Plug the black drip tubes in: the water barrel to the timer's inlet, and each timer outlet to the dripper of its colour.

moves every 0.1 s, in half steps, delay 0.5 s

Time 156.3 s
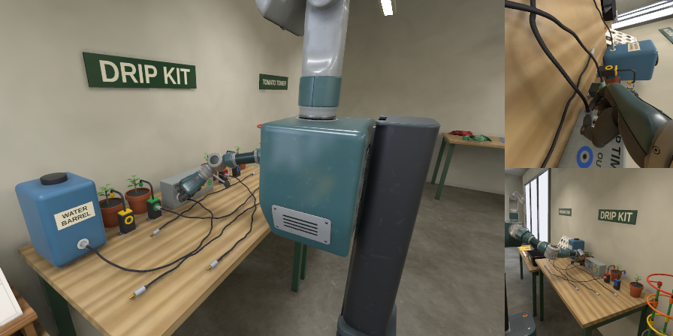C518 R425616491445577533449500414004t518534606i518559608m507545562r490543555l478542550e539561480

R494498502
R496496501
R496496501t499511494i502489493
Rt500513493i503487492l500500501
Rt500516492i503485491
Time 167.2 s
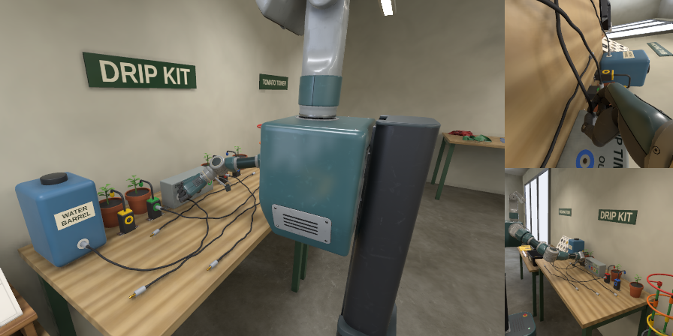C518 R424617491437573528454495411000t518538605i519554606m506543566r490540559l479540553e539565478

Rt500498500m500500502r500500502e497492503
R501498498m500500502r500500502
Rt500501500m500500502l500500502
Ri500499500m500500502
hold
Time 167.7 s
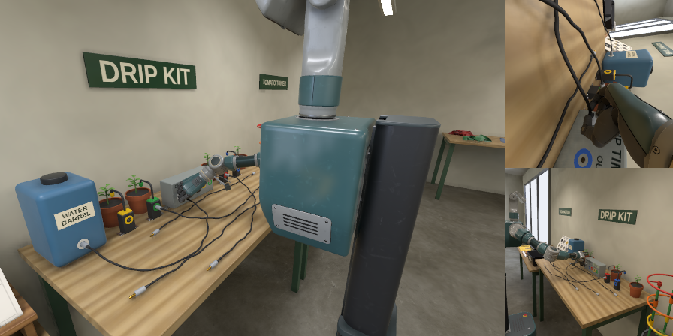C518 R424617491439573531454499411006t518532607i518562608m506543570r490541563l478539556e539563479

hold
R499498498494500502500t500505500i501495500l501500500
R499498498491500505500
R499498498493500504500i500495500
Rt500500499i500499499
Rt500505496i501494496m500500498r500500498l500500498
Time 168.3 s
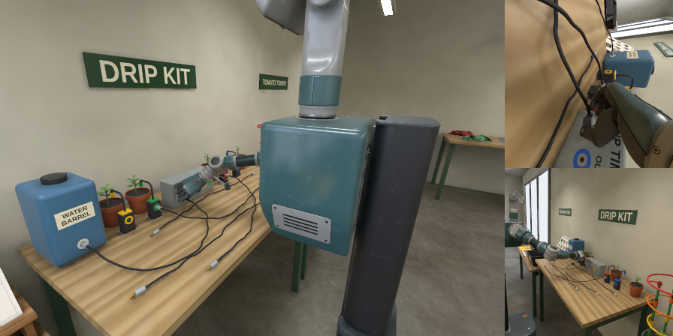C518 R424617491439573531454500411006t518531607i518563608m506543574r490540566l478539560e539562479

Rt501510493i502490493m500500497r500500497
Rt501513493i502489494m500500497l501500497
Rt501514493i502489494m500500497r500500497
Rm500500497r500500497l501501497
Rt500506497i501495498m500500497r500500497
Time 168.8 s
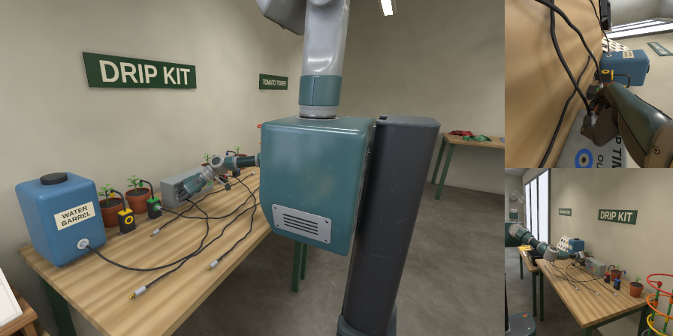C518 R424617491438573528454495411002t518534607i519559607m506543573r490540565l479539559e539564479

Rt499502499i500498500m500500497r500500497l500500498
Rm500500497r500500497l500500498
Rt499504499i500497500m500500497l500500498
Rr499501498l500501498
Rm500501498
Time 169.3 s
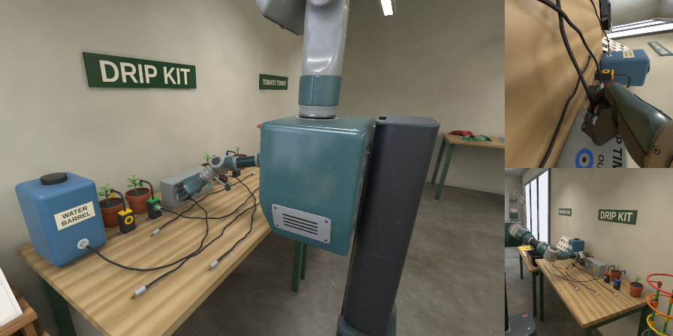C518 R424617491438573528454495411000t519539604i519554605m507543568r490540561l479540555e539564479

R499502498t500505498i501496498
R498502499498500501500t500504499i501497499m500501499r500501499l500501499
R496502499494500502500t500503499m500501499
R494498502496500501500m500501500r500502499
R491496505504500499500t499502500i499498500m500500501r500501500l500500501
R491494505t499501500i499499500m500499502r500500502
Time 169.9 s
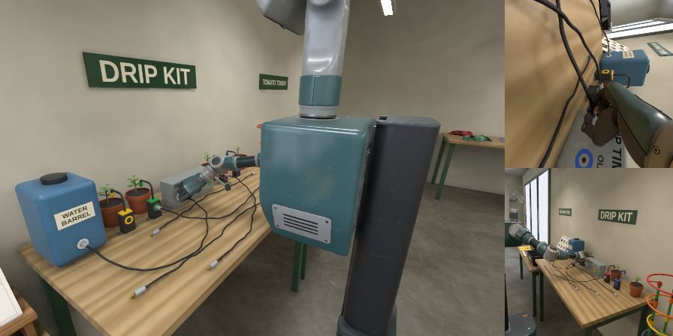C518 R424617491438573528454495411000t518538605i519554606m507544564r490541557l479541552e539564479

R489492505499500502500t499500501m500499503r500499503l501499502
R490492507493502504500t499499501i500500501m500499504r500499503l501499503
Rm500500504r500499503
Rt498499501m500500503l500499503
Ri500501501m500500503r500500502
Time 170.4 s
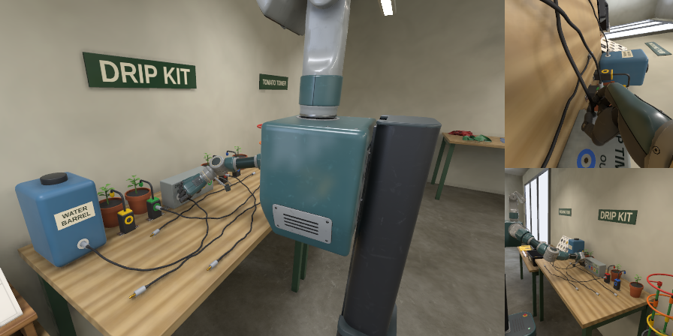C518 R423618491438573527455495411000t519540605i519553607m507545563r490543556l478542551e538564478

Rr500500502
R494494502502500499500t498499501i499501501m500500502l501500501
R499496498506500498500t498497501i499503501m500500502r500500502l500500502
R503496495508500498500t498496502i499505502m500500502r500499503l500499502
R506496492507500496500i499505501m499500502r500499503l500500502
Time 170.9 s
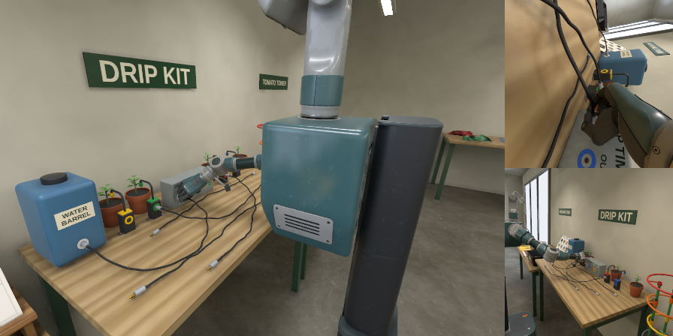C518 R423617491437573525455491411000t520539605i519553606m507544569r490541561l478540556e537566478

R508494492t498497502m499500502r500500502
R505492495t498498501m500500502r500500501l501500501
Rt498498500
R501496498
hold
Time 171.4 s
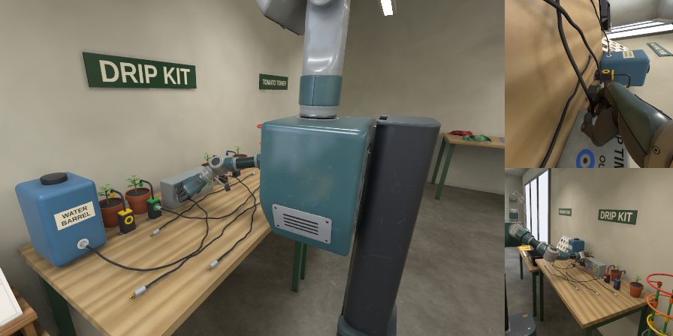C518 R424617491438573528455496411000t519537606i518558608m507543572r490540565l478539558e539564479

hold
R501496496t500501500
R501492496t501501500
R499490498
R499492498t501502499
hold
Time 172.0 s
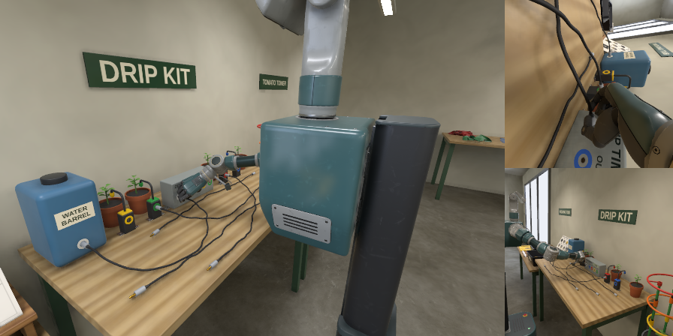C518 R424617491438573528455496411002t517534607i518559608m507543574r490540566l479539559e539563479

Rt500502499
hold
hold
R499502496504502499500t500500499
R499504496508502498500t501503498i501496498m500500499r500500499l500500499
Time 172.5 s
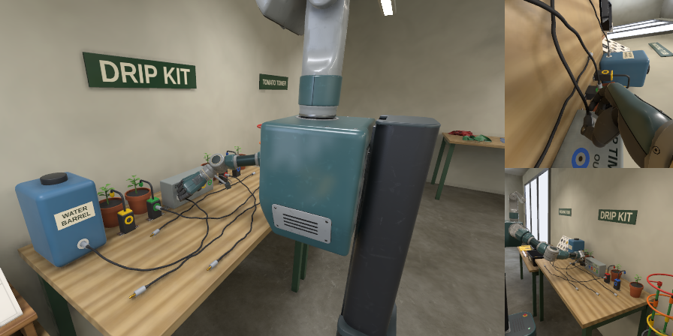C518 R424615491438573528455496411002t518534607i518559608m507543574r490540566l479539559e539563479

R499504498t501508496i502492496m500500497r500500497l500500498
R499502498t502513493i503488493l500500497
Rt502514493i502488493m500500497r500500497
Rm500500497r500500497l501501497
Ri495490493m500500497r500500497
Ri493490494m500500497r500500497l501501498
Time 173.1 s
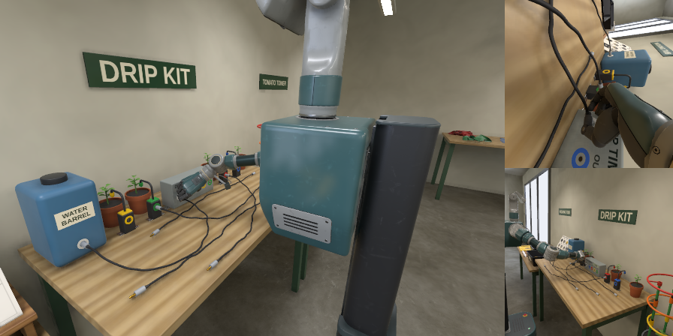C518 R424616491439573531454500411001t517535606i519558607m507543574r490540566l479539559e539562479

Rm500500497r500500497l500500498
Rt502513494i500487493m500500497l500500498
Rt501508497i502491495m500500497r500501498
Rt501505499i501494497m500501498l500501499
R498504499t501502500i501496498m500501500r499502500l500501500
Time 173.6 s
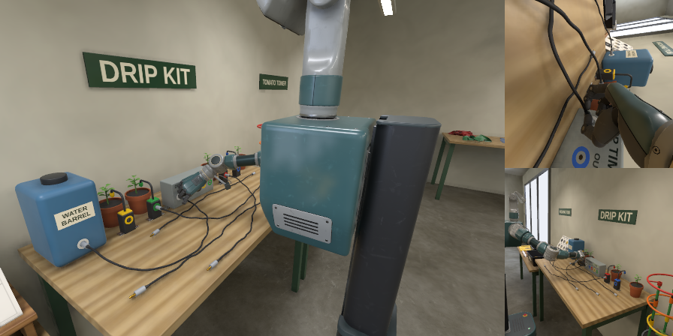C518 R424616491439573531454500411000t517536605i524557608m507543569r490540561l479540555e539563479

hold
R498506499m500500502r500501501l500500502
Rt500503500r500500501
Rm500500502
hold
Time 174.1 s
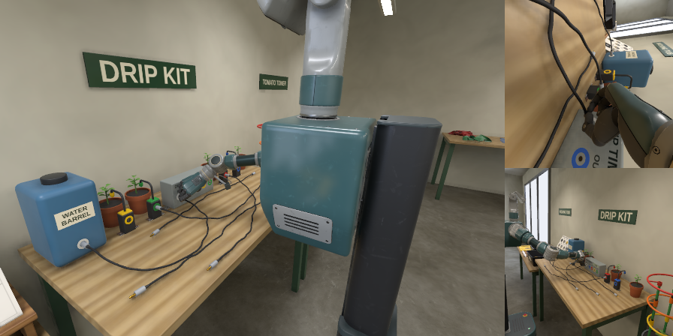C518 R424616491439573531454500411000t518539604i519555607m507544564r490541558l479541552e539563479

Rt500502500i500497499
R498502499t500501500i500499500m500500499
R498500499t500499500i500501500
Rt500498500
Rt500497501i500502500
Rt500497502i500503500
R498500499t500496503i499504501
Rt500496502i500502500
Rt500495502i500501500
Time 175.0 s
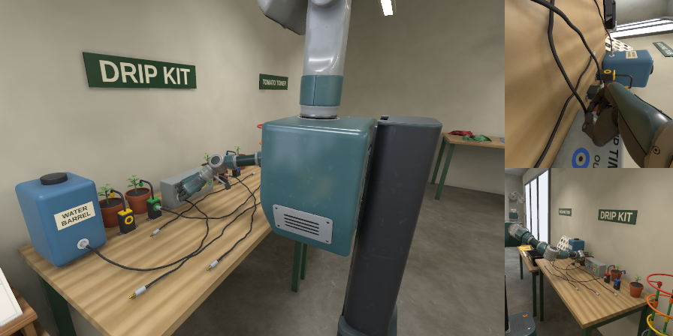C518 R424616491439573531454500411000t518539603i519556607m507544566r490542559l478541554e539563479

hold
hold
hold
R502498499t499494502i499503500m500500501r500500501
R504496499502500499500t499492503i499504500m500499504r500500502l500499502
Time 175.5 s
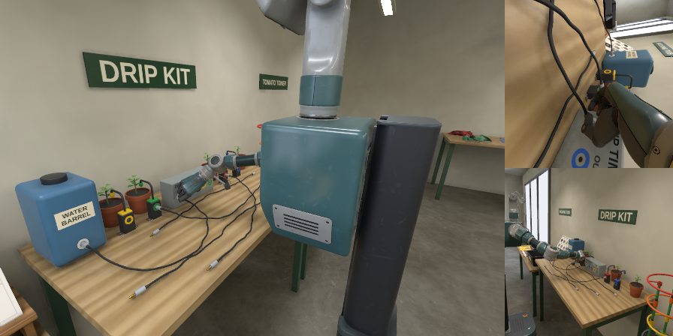C518 R424616491439573531454500411001t518536603i519560607m507544566r490542559l478541554e539563479

R502498499t499492503m500500506r500500503l500499504
R499500498t500499502m500500506r500500503
Rt500502500l501499503
R499500498t500503500i500500501r500500502l501500501
Rm499500501l500500501
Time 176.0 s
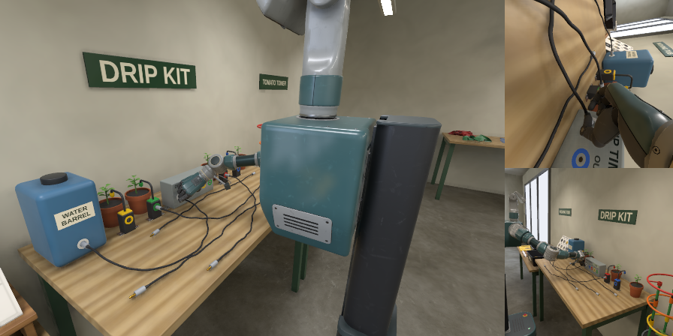C518 R424616491439573531454500411008t518530605i518562607m507544567r490542560l478541555e539563479

Rt500501500r500500502l500500501
Rm500500501r500499501
Rr500499501
Rt500502500i500497500r500499501
R499500496t500505500i500495500
Ri501495500
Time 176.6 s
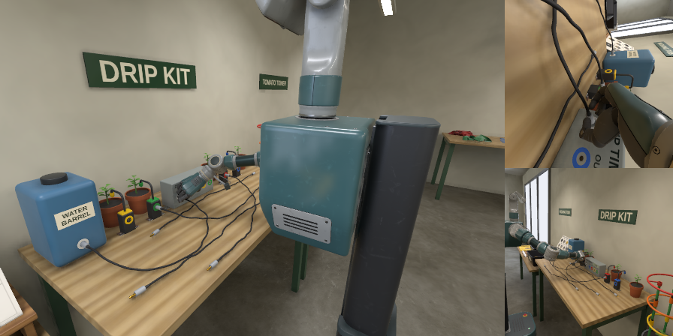C518 R424617491439573532454500411009t518530607i518564608m506544574r490541565l478539559e539563479

Ri501495500
Rt500499499i500498499
Rt501503497i501495496m500500498r500500498l500500498
Rt501509495i502492494m500500497r500500497l501500497
Rt501511494i502490494m500500497r500500497
Rm500500497r500500497l501501497
Rt501513494i502488494m500500497r500500497
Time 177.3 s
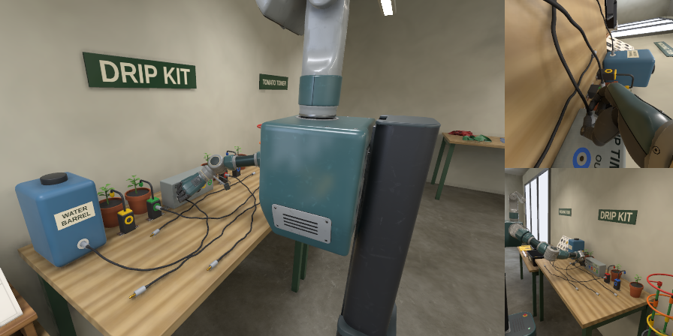C518 R424617491439573532454500411003t518533607i519559609m506544574r490540566l478539559e539563479

Rm500500497r500500497l500500498
Rm500500497r500500497l500500498
hold
R500500494500498500500i499488492m500500497r500501497l500501498
hold
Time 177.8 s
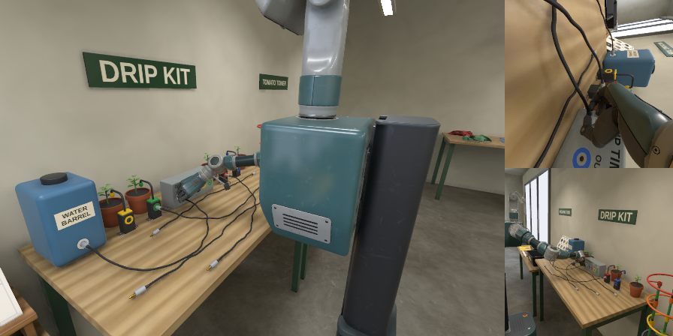C518 R423617491439573532454500411003t518533606i519559608m507544570r490540562l479540556e539563479

Rm500500497l500501498
Rt500509496i501492496m500501498r499501499
Rt499504499i500497500m500501498l500501499
Ri499497499
R501496498t499501499i498501500m500500502r500500502l500500501
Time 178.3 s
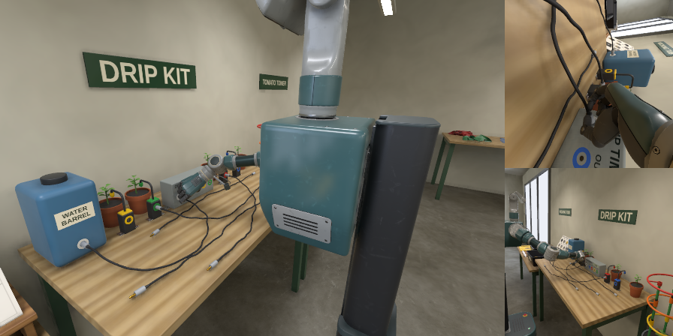C518 R424617491439573531455500411000t518535606i519556608m507544566r490541558l479541552e539563479

R501496498t499495502i498507502m500499506r500499503l500499503
Rt499491502i498511502m500499509r500499507l501497506
R501496496t499490502i498511502m500499505r500499505l501498506
Rt499492501
Rt499496500i500502500m500500502r500500502
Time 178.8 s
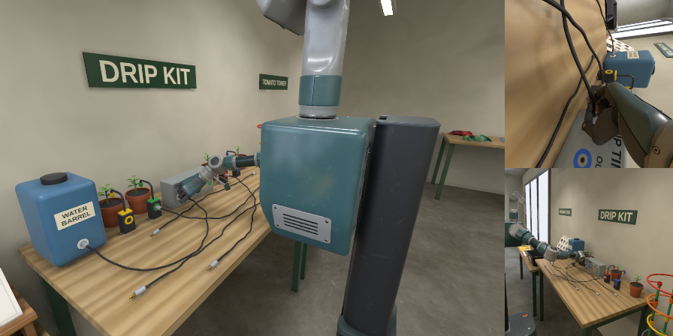C518 R424617491439573531455500411000t519540605i520551605m507545563r490542556l478542551e539563479

Rt499500500m500500504r500500502l500500502
Rt500502500r500500502
Rr500500502
hold
R501498498t500502500i500497500
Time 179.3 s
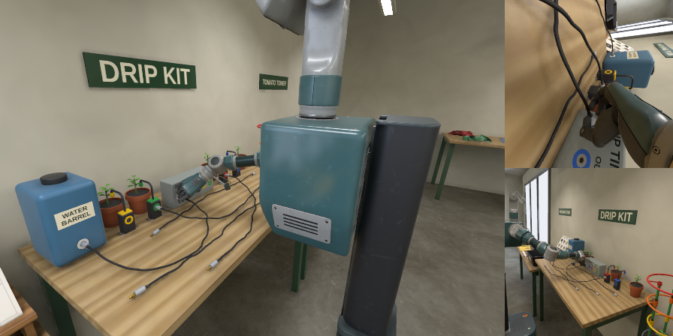C518 R424617491439573531455500411009t518530607i518563608m507543571r490540563l479539558e539563479

Rt500502499i500497499e499494502
R503496497t501513494i502488494m500500498r500500498l501500498
Rt503524486i505479486m500500497r500500497l501500497
R501496498t504529480i506476482m500500497r500500497
R498498499t503525483i505479485m500500497r500500497l501500497
R496496499t502516490i503487492m500500497r500500497
